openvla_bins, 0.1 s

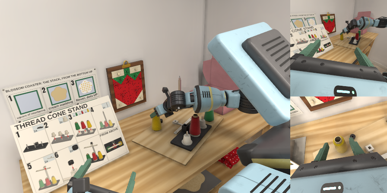R 68 93 1064, -39 37 84, 81 -29 50, 65. L -90 191 499, 17 -34 92, 96 25 -8, 110. Base. Camera 633, -8 -91 -40

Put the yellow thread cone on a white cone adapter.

126 131 133 128 128 128 151 128 128 128 128 128 128 255 128 128 128
